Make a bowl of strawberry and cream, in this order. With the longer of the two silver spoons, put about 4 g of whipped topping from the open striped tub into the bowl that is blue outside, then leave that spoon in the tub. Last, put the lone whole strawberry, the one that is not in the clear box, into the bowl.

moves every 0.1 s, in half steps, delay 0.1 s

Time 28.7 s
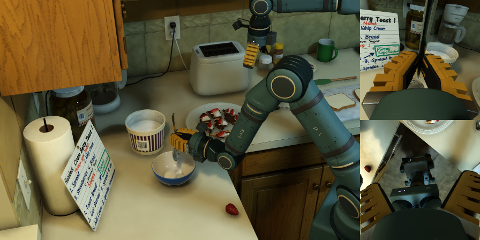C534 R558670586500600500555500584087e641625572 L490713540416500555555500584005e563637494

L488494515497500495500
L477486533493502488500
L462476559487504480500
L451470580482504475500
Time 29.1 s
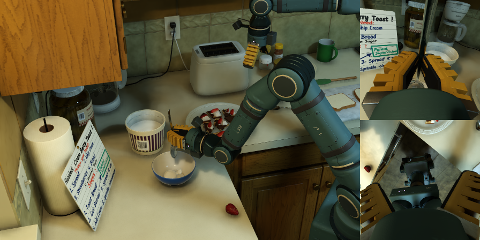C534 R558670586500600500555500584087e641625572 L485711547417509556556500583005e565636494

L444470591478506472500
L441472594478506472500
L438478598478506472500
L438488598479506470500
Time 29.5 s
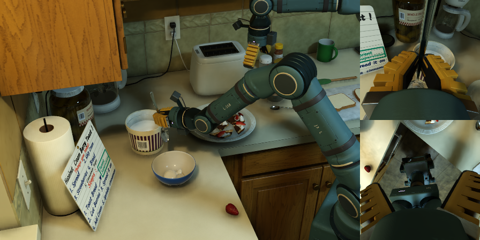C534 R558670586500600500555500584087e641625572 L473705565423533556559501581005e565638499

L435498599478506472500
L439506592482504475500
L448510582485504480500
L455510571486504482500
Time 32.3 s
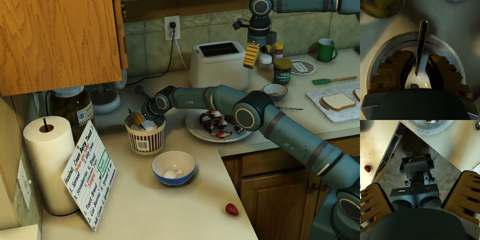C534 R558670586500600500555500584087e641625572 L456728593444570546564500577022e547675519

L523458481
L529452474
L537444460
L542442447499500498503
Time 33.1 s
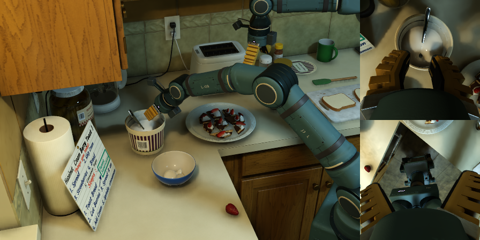C534 R558670586500600500555500584087e641625572 L474712573450576542565500576032e559645502

L573508409479506478500
L572510411479508478504
L570510413479508478500
L570510411477508478505
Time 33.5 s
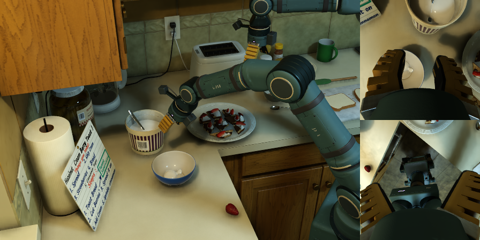C534 R558670586500600500555500584087e641625572 L488713555464587533569501572045e565635490

L570510411477506478500
L572512411479506478503
L569514414480506481500
L567518414480506481500
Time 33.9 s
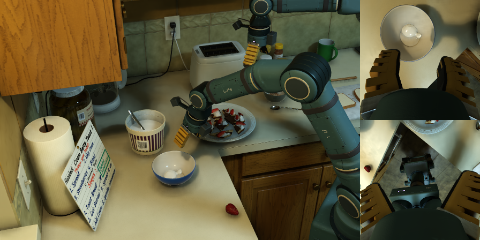C534 R558670586500600500555500584087e641625572 L503716537478595521572501569056e571629479

L564524417480506481500
L563528423482506483504
L560534427485506486500
L560540428487504486500
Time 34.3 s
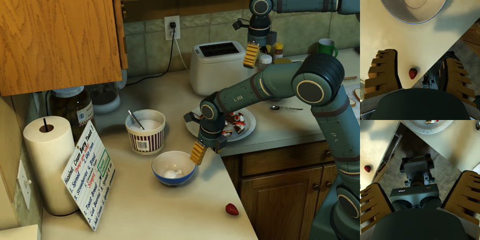C534 R558670586500600500555500584087e641625572 L516721521489599511575501566061e575625470

L554546433489504487500
L551550439488504489500
L548550442490502491500
L545546445492502492500
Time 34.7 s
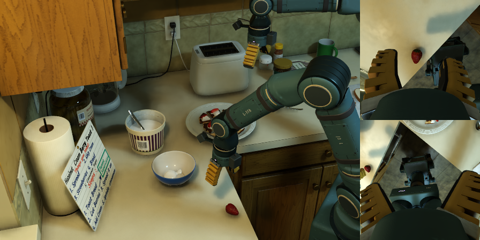C534 R558670586500600500555500584087e641625572 L527731508497600503577500564061e576625466

L534536457493502494500
L521524472495502495500
L509510488
hold
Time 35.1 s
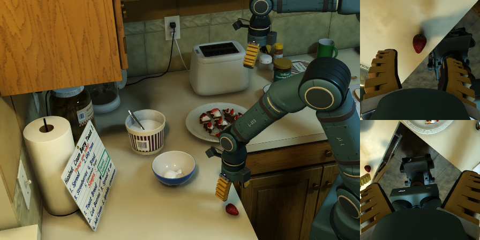C534 R558670586500600500555500584087e641625572 L532736501501600500578499563061e575625465

L500500500
hold
hold
hold
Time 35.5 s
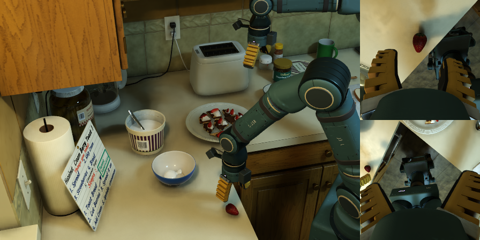C534 R558670586500600500555500584087e641625572 L532736501501600500578499563061e575625465

hold
L502500500
hold
hold
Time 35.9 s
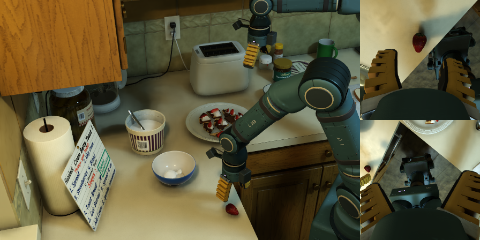C534 R558670586500600500555500584087e641625572 L532736501501600500578499563061e575625465

hold
L500510500
L498522500500498500495
L498542500
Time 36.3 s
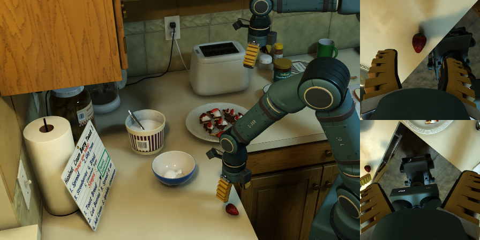C534 R558670586500600500555500584087e641625572 L532738501501600500577499563061e574626466

L498558500500498502500
L500562498
L499556498
L498548500
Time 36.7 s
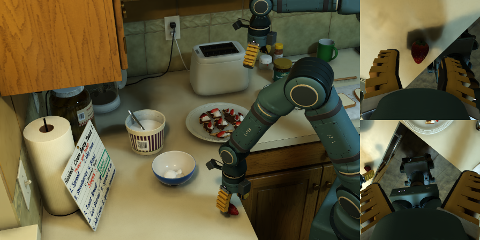C534 R558670586500600500555500584087e641625572 L532750501500600500577500564058e568630474

L500542500
L500532500
L500520500
L500510500
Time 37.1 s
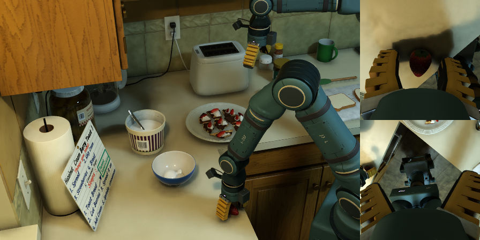C534 R558670586500600500555500584087e641625572 L532757501500600500577500564058e563633478

hold
hold
L500500500500500500464
hold
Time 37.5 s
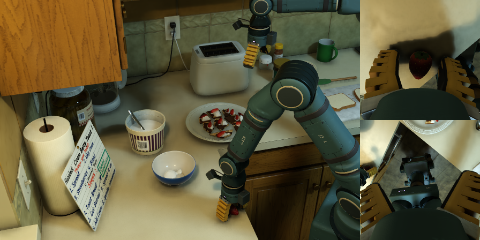C534 R558670586500600500555500584087e641625572 L532757501500600500577500564058e563633478

hold
hold
hold
hold
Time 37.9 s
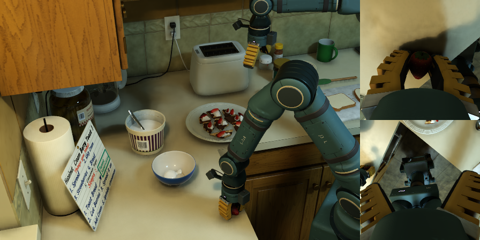C534 R558670586500600500555500584087e641625572 L532757501500600500577500564027e563633478

hold
L500500500
L500500500500500500494
hold
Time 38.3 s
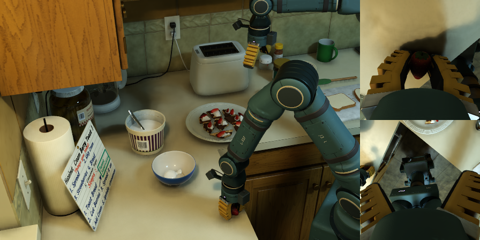C534 R558670586500600500555500584087e641625572 L532757501500600500577500564026e563633478

hold
hold
L500500500500500500507
hold
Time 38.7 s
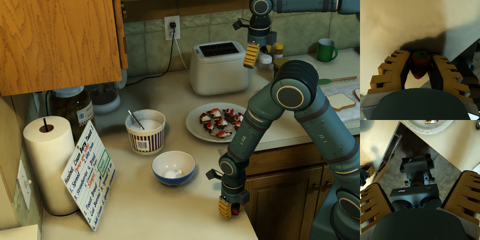C534 R558670586500600500555500584087e641625572 L532757501500600500577500564026e563633478

hold
L500490500
L500476500
L500452500e535476478
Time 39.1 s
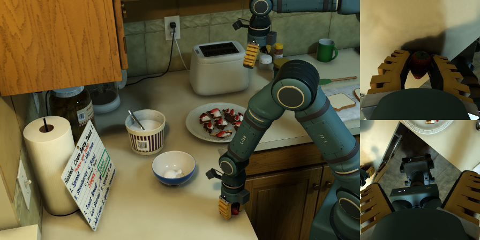C534 R558670586500600500555500584087e641625572 L532755501500600500577500564026e564632477

L500432500
L500420502
L495418505
L476424521500498500500
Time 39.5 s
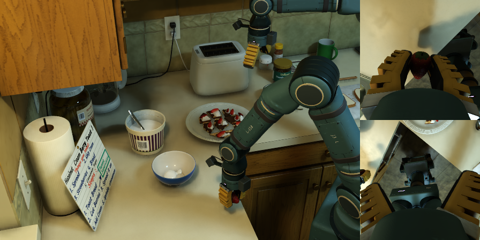C534 R558670586500600500555500584087e641625572 L531740501500600500577500564026e574626468

L458436537
L438460556500496500500
L424482569500496500500
L419498576500496500500
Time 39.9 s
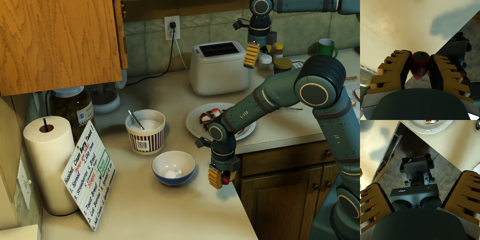C534 R558670586500600500555500584087e641625572 L520731511500600500575500566026e572627473

L417502576500496500500
L417502574500496500500
L417500574502494500500
L419500574
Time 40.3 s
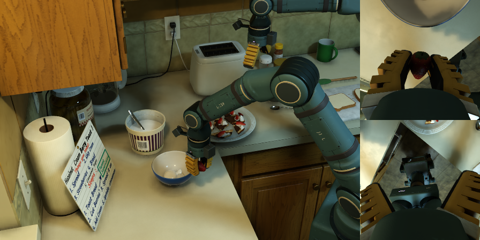C534 R558670586500600500555500584087e641625572 L503731527501600500573500568026e562636487

L420502572501496502500
L425516568500496502500
L437534554
L460554535500498500500
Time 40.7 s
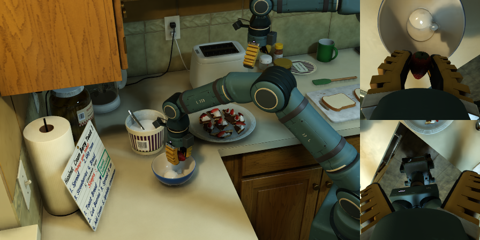C534 R558670586500600500555500584087e641625572 L488734541500600500571500570026e552650499

L481564516
L495566503
L500562500
L500552500
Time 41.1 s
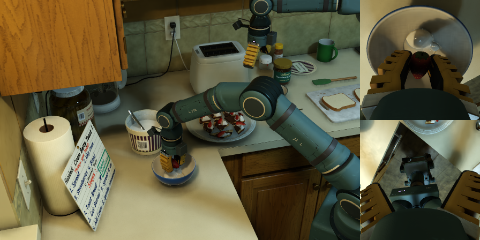C534 R558670586500600500555500584087e641625572 L486747543500600500571500571026e548657503

L500536500
L500520500
L500514500
hold
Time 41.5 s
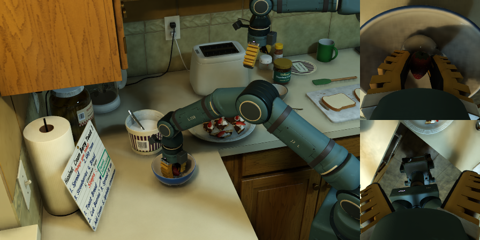C534 R558670586500600500555500584087e641625572 L485753543500600500571500571026e546660504

L500502500
hold
hold
hold
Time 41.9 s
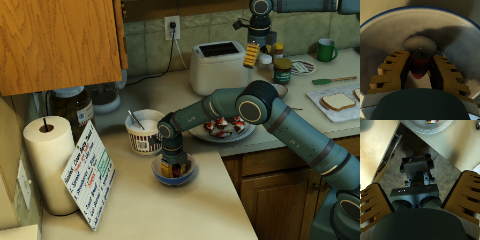C534 R558670586500600500555500584087e641625572 L485753543500600500571500571026e546660504

hold
hold
hold
hold
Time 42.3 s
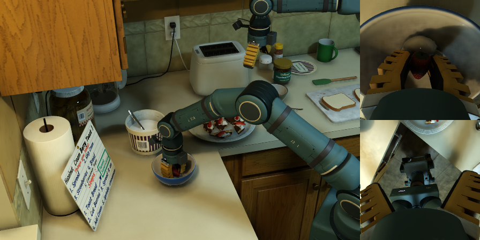C534 R558670586500600500555500584087e641625572 L485753543500600500571500571026e546660504

L500500500500500500511
hold
L500492500
L500482500
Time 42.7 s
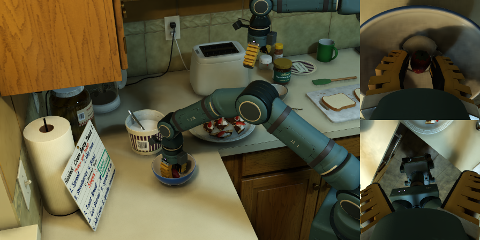C534 R558670586500600500555500584087e641625572 L485752543500600500571500571037e546660504

L500466500
L500452500
L500442500
L500434498502500500512e520470493
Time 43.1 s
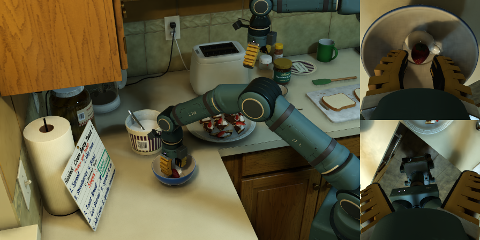C534 R558670586500600500555500584087e641625572 L485743543500600500571500571037e548656502

L503428495e523466489
L509420490500500500524e525460482
L521426468
L534436447500500500515
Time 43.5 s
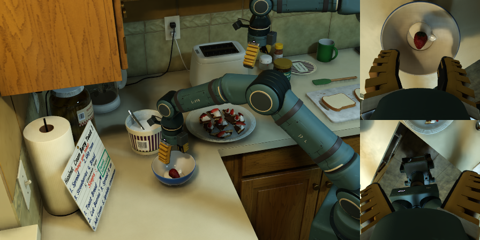C534 R558670586500600500555500584087e641625572 L487728540500600501571500571062e554647498

L543446428
L548452424500500500510
L548458426
L545460429498500500504
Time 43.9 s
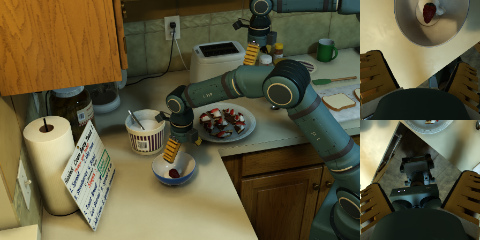C534 R558670586500600500555500584087e641625572 L497718525499600501571500571083e563635484

L534468447
L523480467
L510492486
hold
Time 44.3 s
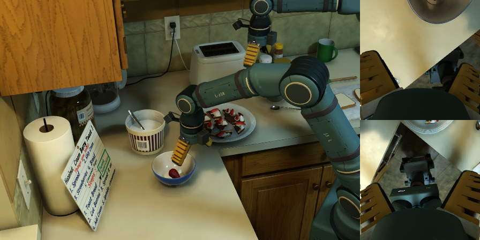C534 R558670586500600500555500584087e641625572 L502714517499600500571500570087e568630476

hold
hold
R500500500 L500500500
hold
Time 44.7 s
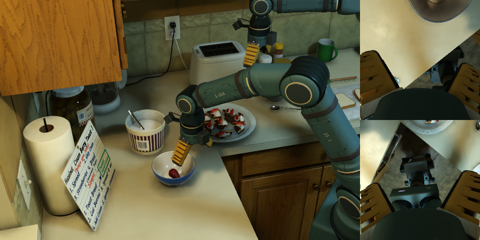C534 R558670586500600500555500584087e641625572 L502714517499600500571500570087e568630477

hold
hold
hold
hold
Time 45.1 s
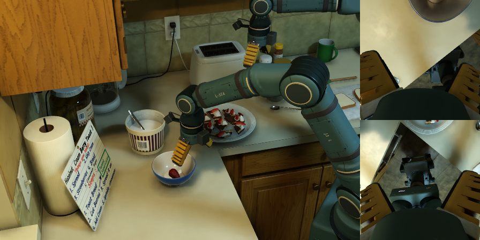C534 R558670586500600500555500584087e641625572 L502714517499600500571500570087e568630477

hold
hold
hold
hold
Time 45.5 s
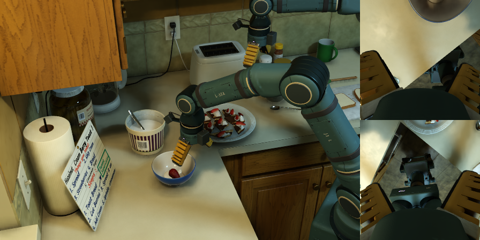C534 R558670586500600500555500584087e641625572 L502714517499600500571500570087e568630477

hold
hold
hold
hold
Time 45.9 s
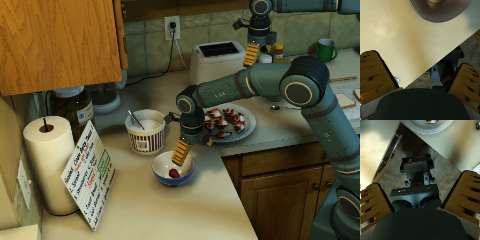C534 R558670586500600500555500584087e641625572 L502714517499600500571500570087e568630477

done
